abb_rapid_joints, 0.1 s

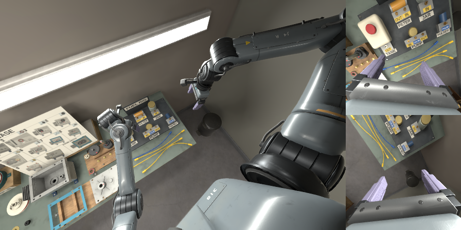R joints -31 113 23 130 -60 6 -97, 381 -345 385, 13 11 -99, 87 -49 6, 94. L joints 27 -10 -28 82 32 -109 134, 532 15 255, 2 -10 -99, -71 -70 6, 94. Torso joints 671. Base. Camera 205 -40 919, 31 -27 -91, -67 -75 0
T_ROB_R: MoveAbsJ [-30.8,113.4,22.6,130.2,-59.8,6.4,-97.1], vmax, fine, tool0;
T_ROB_R: g_MoveTo 94.0;
T_ROB_L: MoveAbsJ [27.3,-9.6,-28.5,81.6,31.9,-108.6,133.9], vmax, fine, tool0;
T_ROB_L: g_MoveTo 94.0;
Set_torso [671.1];
Set_base [0.0,0.0,0.0];

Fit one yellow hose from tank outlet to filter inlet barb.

T_ROB_R: MoveAbsJ [-30.9,113.5,22.6,130.2,-59.9,6.4,-97.1], vmax, fine, tool0;
T_ROB_L: MoveAbsJ [27.1,-9.6,-28.5,81.7,32.0,-108.5,133.9], vmax, fine, tool0;
Set_base [15.8,27.5,-4.2];
